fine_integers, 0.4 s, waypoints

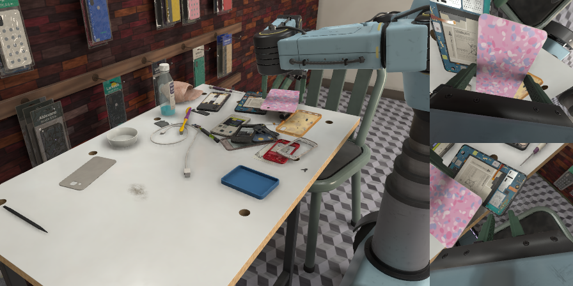R 499 -136 8, 27 50 -82, 87 -49 -1, 30. L 426 -23 47, -4 14 -99, -96 -27 0, 103. Camera -27 1015 483, 50 -73 -47, -83 -56 -2
49920,-13564,779,-23584,-13774,-7369,2996,42629,-2279,4710,-24334,18408,1792,10340

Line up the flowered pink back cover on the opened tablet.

49925,-13560,775,-23586,-13773,-7361,2996,48177,-469,4596,-24334,18408,1783,9952
